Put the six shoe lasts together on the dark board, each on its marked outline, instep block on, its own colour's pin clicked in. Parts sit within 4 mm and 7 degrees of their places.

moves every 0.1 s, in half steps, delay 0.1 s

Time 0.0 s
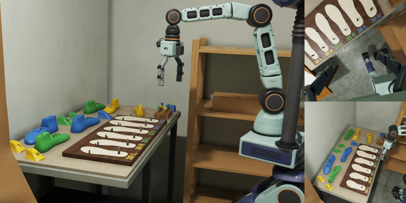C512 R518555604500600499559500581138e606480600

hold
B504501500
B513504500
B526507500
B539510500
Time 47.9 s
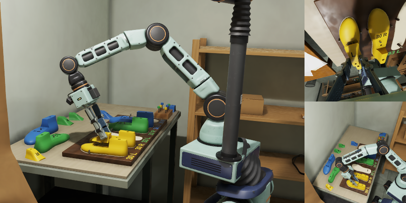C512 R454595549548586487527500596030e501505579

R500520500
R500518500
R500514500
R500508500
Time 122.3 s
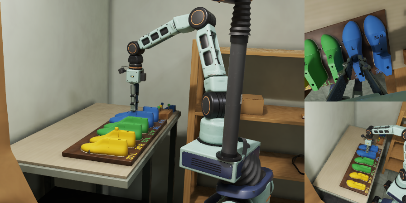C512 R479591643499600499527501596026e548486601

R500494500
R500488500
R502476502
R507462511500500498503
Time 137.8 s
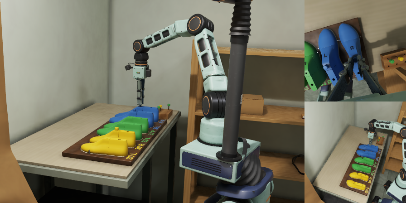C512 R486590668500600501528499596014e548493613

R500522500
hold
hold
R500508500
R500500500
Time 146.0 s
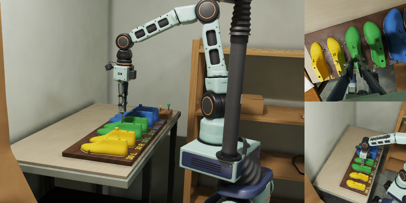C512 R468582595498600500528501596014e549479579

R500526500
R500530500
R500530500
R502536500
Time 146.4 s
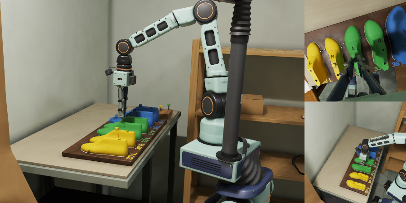C512 R468587596497600500528501596014e548480581

R502534500
R500530500
R500526500
R500520500
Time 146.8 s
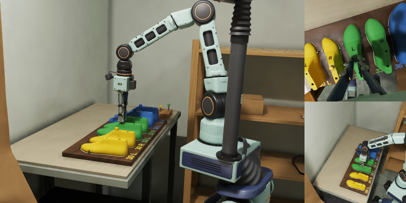C512 R468592596497600500528501596014e546481583

hold
R500520500
hold
R500518500
R500508500
R500498500
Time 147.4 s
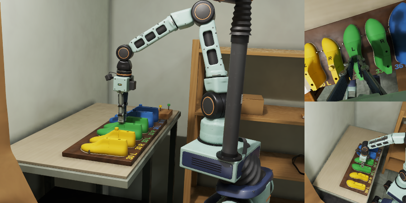C512 R468592596497600500528501596014e546481584

hold
R500496498
hold
hold
hold
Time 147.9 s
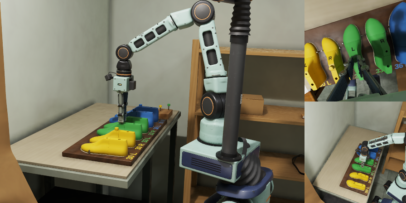C512 R468592595498600500528501596014e546481583

R500498500500500500513
R500500502
hold
R500500500
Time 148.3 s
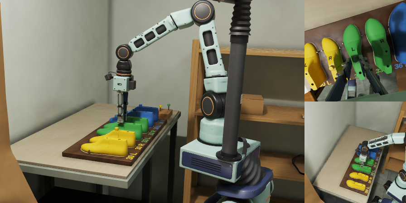C512 R468592596498600500528501596027e546481583

R502494500
R502488500
R502476502
R505464510500502500500
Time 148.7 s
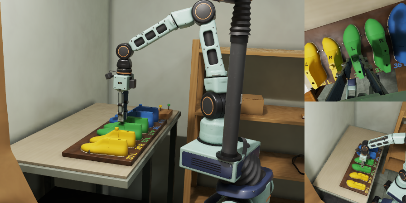C512 R468590596498600500528501596027e547480582

R523456542498506500500
R540458578498508500500
R548478600500510500500
R551498607500510498500
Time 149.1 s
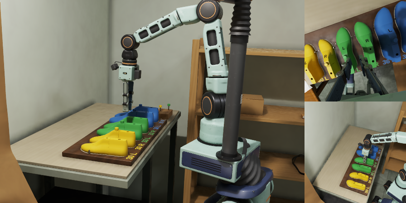C512 R474581607497600499532502595027e551479578

R553508611500510498500e511506535
R553510611500510498500
R553512611502510498500
R551512609502510498500
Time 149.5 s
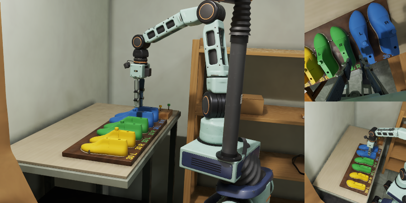C512 R486583632498600499540502592027e554480584

R551512609502512498500
R553512611502512498500
R553512609502510498500
R551512609502510500500
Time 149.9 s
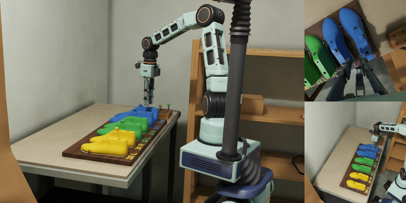C512 R497586656499600499547501588027e555483596

R553512611502510500500e515532565
R551512611502510498500
R553512613502510498500
R551512611502510500500
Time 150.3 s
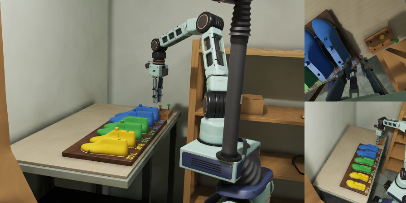C512 R509588680499600499554501584027e558490610

R553512609502510500500
R551512607502510498500
R546510598502510498500
R538510579502508500500
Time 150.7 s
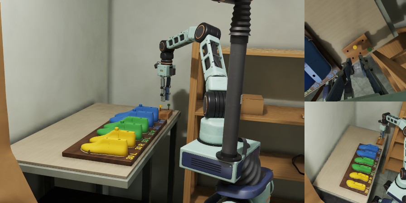C512 R521591704500600499560501580027e559501625

R526506554502506500500
R515504535
R507500517
hold
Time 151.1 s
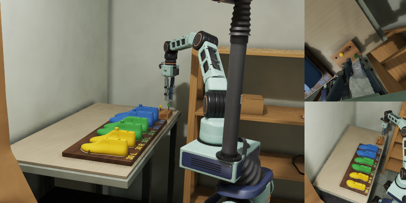C512 R526592715500600499563501578027e559511633

hold
hold
R498510500
R498520500
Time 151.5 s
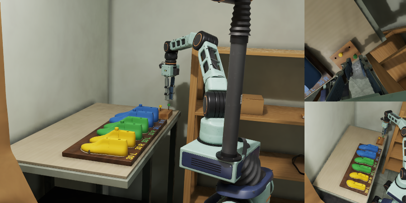C512 R526592715500600500563500578027e559511634

R500530500
R500530502
R500526502e505508506
R498518500500500500473e506504504
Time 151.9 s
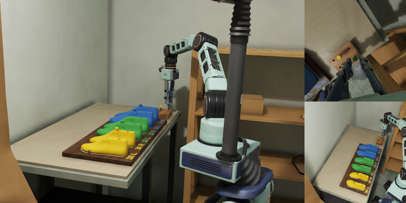C512 R526598715500600500563500578027e559512634

Re504502502
R500504500
hold
hold
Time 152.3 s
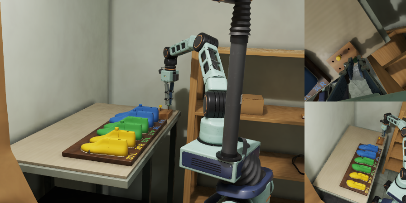C512 R526600715500600500563500578015e560513635

hold
R500498500
R500482500
R498460498
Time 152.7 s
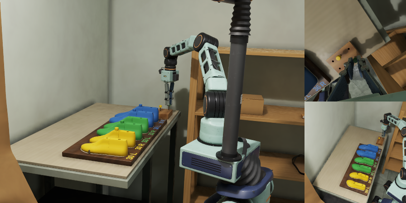C512 R526600715500600500563500578014e560513635

R497428494500498500500
R491406483500494500500
R476408454500492500500
R458428422500490498500
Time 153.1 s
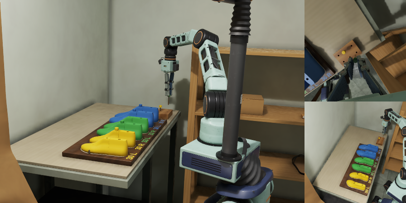C512 R524583712499600501560500580014e559508632

R448454403500488498500
R442472395498486500500
R442488395498486500500e499454438
R443496393498488500500
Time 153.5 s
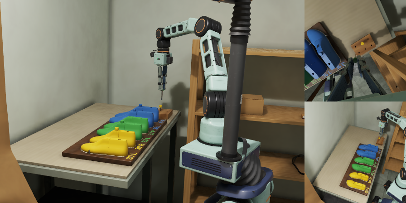C512 R513574691500600501553499585014e557495617

R443500393498488500500
R441500393498488502500
R443500393498488502500
R445500393498488500500
